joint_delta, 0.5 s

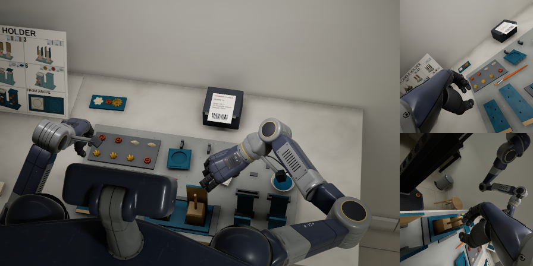R joints 46 74 -92 81 127 -81 -112, 429 -99 189, 9 38 -92, -70 68 21, 22, tips 15 28 124, 23 66 125, 6 65 125, -10 40 66, -22 39 59. L joints 64 42 -59 118 35 -96 19, 460 272 225, 0 -1 -100, -100 0 0, 22, tips 15 -28 125, 23 -65 125, 6 -65 125, -10 -40 67, -21 -39 60. Torso joints 638. Base. Camera -419 -241 1621, 57 12 -81, 18 -98 -2

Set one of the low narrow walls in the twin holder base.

R610486475597470637664501t500500500i500500500m500500500r500500500l500500500 L500499499500499501500501t500500500i500500500m500500500r500500500l500500500 B500500500
